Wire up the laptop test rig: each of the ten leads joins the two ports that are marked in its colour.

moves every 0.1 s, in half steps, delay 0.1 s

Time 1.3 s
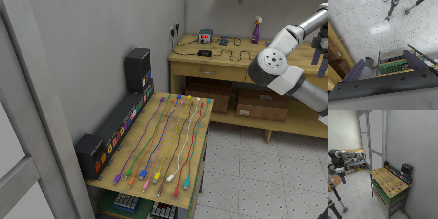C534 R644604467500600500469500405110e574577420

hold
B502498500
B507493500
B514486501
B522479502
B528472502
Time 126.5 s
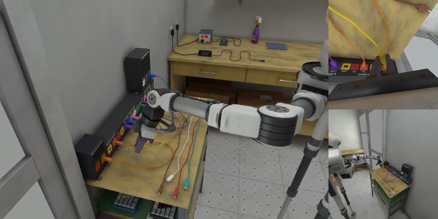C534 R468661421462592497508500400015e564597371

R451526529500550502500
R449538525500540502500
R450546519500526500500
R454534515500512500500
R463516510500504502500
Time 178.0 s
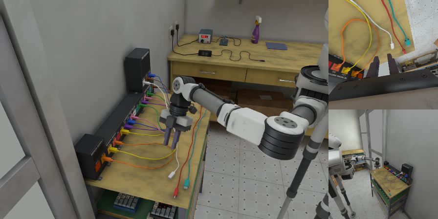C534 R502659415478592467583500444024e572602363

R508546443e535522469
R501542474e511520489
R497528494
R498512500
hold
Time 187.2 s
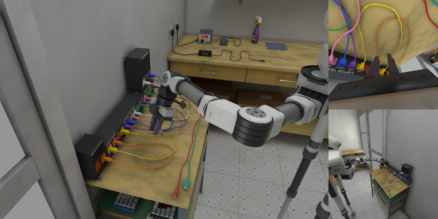C534 R487659439469592477560500420023e557603378

R538502407498446498500e534494461
R538502403500446500500e539498458
R541502398500446500500e543498456
R546500390500448498500e551498451
R548504384500454498500e562500446
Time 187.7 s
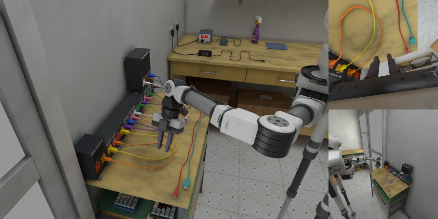C534 R496659415482592465589500454023e565602369

R546508382500464500500e568502447
R539518393498480500500e567508451
R531528413e560510460
R515538449
R502536480500500500500
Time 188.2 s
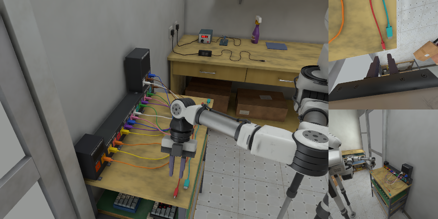C534 R507665388490592462597500474023e584604355

R498522498
R500508500
hold
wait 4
R500500502
hold
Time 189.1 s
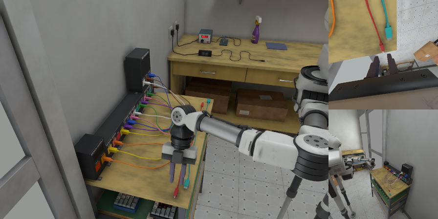C534 R507668387490592462597500474023e584606355

hold
hold
R500512498
R498528496
R498542496500500498500
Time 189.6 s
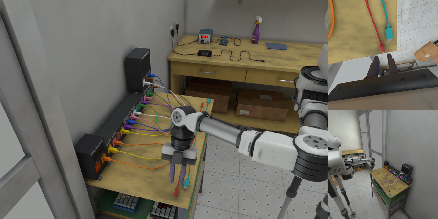C534 R506671387490592462597500474023e584608355

R498548498
R500546500e496516502
R500536500
R500518498
hold
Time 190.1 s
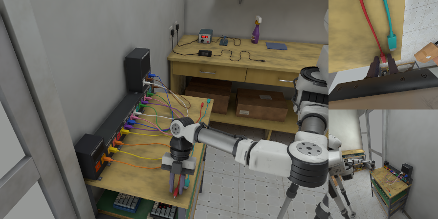C534 R506680387491592462596499474023e583612355

hold
R500502500500500500477
hold
hold
hold
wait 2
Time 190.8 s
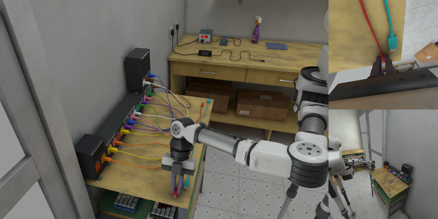C534 R506680387491592462596499474011e583612355

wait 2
R502486502
R504466504500502500500
R499440508500514500500
R491426511500530500500e514456497
R470430517500544500500
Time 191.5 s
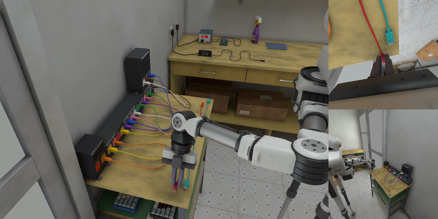C534 R506672388488592463594499467011e584609354

R450444519500552500500
R438462520500554500500
R434476519500554502500
R434488517500554502500e485500509
R436494515500554502500
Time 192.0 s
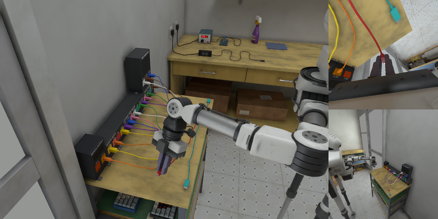C534 R490660394471592475565499424011e581604357

R438496514500554500500
R438500514500554500500
R436500515500554502500
R436502517500554502500e472514517
R434502517500554502500
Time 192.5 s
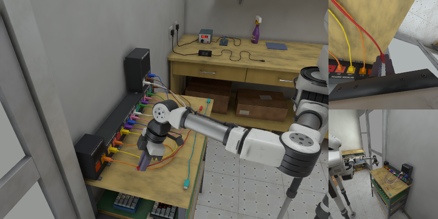C534 R473660398463592492521500402011e575608360

R432504517500554502500
R424512520500554500500
R419520522500550500500
R421538522498538502500e442526556
R430550519498522502500
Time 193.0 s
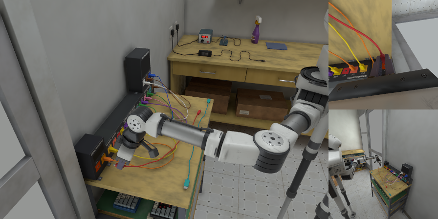C534 R453665403463592510476501403011e561615371

R444538516
R459520512500502500500
R477504506
hold
hold
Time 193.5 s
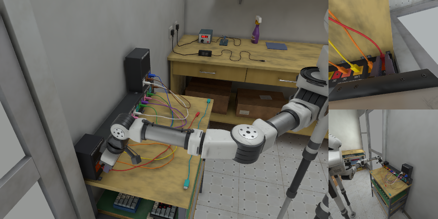C534 R444670406463592511472500404011e554619381

R500500500
hold
R496500502
R492498501
R490498503
R490500503
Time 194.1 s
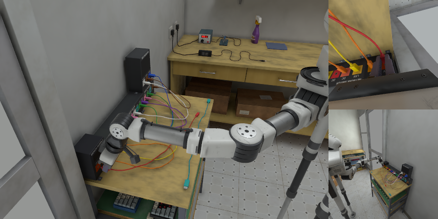C534 R442670406463592511472500404011e553619382

R489500505500500502500
R490500503
R490500503
R490500503
R492500503
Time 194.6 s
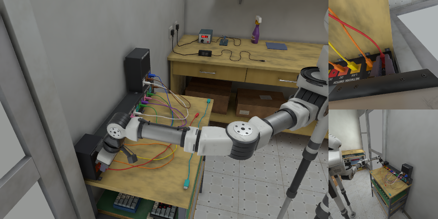C534 R440670407463592511472500404011e551619385

hold
hold
R489500505
R483498506502502504500
R481498510501502506500
R481498510501500508500
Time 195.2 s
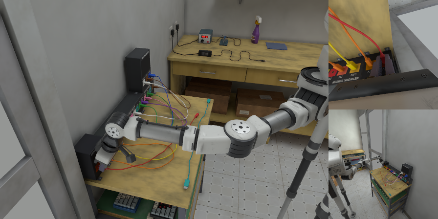C534 R439670407463592511472500404011e550619387

R485498510
R487498509
R494498503502500504500
R502500500500500502500
R502500500500500500500
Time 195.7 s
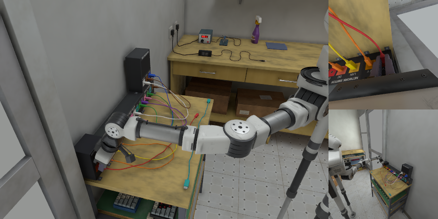C534 R439670407463592510472500404011e550619386

R502500500
hold
hold
R502500500500500500510
R502500500500500500507
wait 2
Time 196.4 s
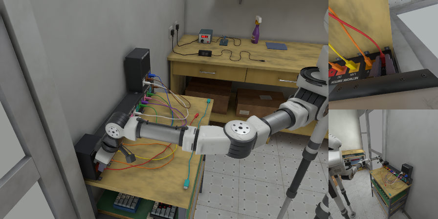C534 R439670407463592511472500404021e550619386

R502492498
R506476499e503482490
R521460508500504500504
R540452526500508500500
R561460551500520500500
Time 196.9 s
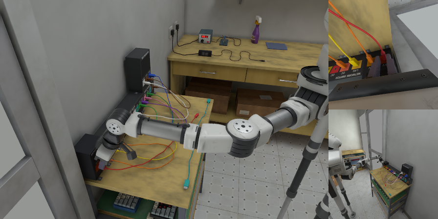C534 R442664408463592511470500405018e553615382

R579472575500534500500e537486452
R585486587500544500500e532494459
R585496589500550498500e523504472
R581500587500552498500e518510480
R576502580500554498500e511514487
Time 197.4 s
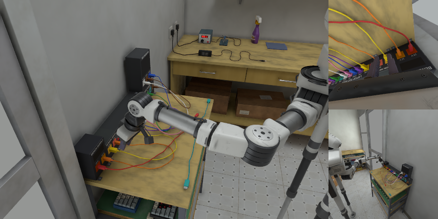C534 R463659428469592523440499420022e561614372

R573500576502554498500e505514490
R571502574502554498500e502514496
R569504571500554500500e498516502
R569500570500554500500e496510504
R569500568500552498500
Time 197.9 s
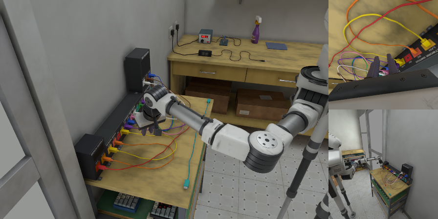C534 R480659446482592534411500454022e562617371

R569500568500552498500
R569502568500552500500
R571502568500552500500e482508520
R575502572500552498500e479502526
R579500575500552498500e477504530
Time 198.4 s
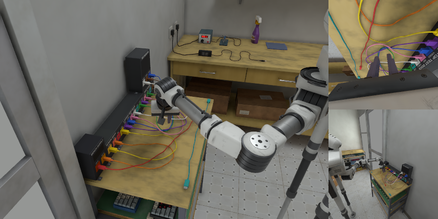C534 R501660466502592538400500505022e557620376

R582498579500552500500e472502537
R588504584500550500500e469508545
R589504588500542498500e467504551
R591504590500530498500e469504551
R584514583500518500500e473508547
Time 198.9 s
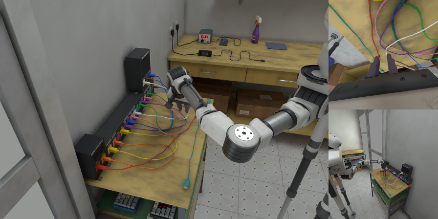C534 R521659485517592534410500545022e551621385

R567522573502508500500e477504544
R545534553
R519538528
R503528508
hold
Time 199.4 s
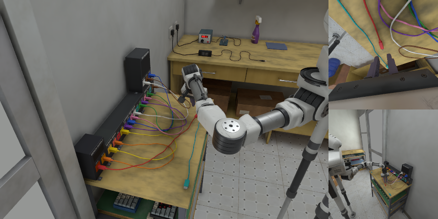C534 R537667502521592533415501552022e546624395

R498502500
hold
hold
R500512498
R500526496
R502542496
